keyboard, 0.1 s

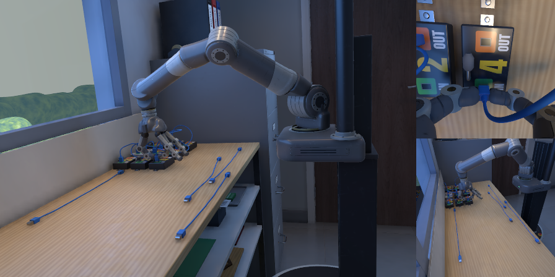R -237 335 1377, 7 100 -2, 95 -8 -29, 9, tips 0 -19 157, 30 115 165, 0 13 159, -30 111 168. Base. Camera 378, -2 19 98, 100 9 0

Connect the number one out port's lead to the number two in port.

> a1 r4 x9 index 0 -3 1
